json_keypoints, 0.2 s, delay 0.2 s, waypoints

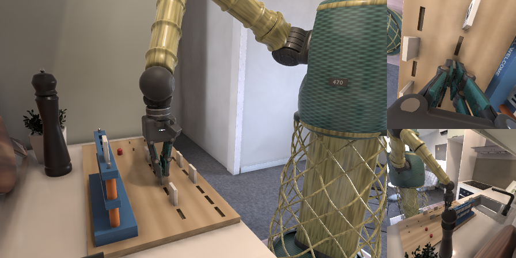R 767 -300 61, 0 1 -100, 88 -48 0, 7. Base. Camera 1230 186 381, -74 -60 -30, -63 78 0
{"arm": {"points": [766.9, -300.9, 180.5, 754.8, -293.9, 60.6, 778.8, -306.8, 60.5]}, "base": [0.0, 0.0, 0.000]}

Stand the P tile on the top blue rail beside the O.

{"arm": {"points": [771.4, -299.8, 235.5, 761.8, -295.0, 115.6, 779.7, -304.8, 115.5]}, "base": [0.5, 0.0, 0.000]}
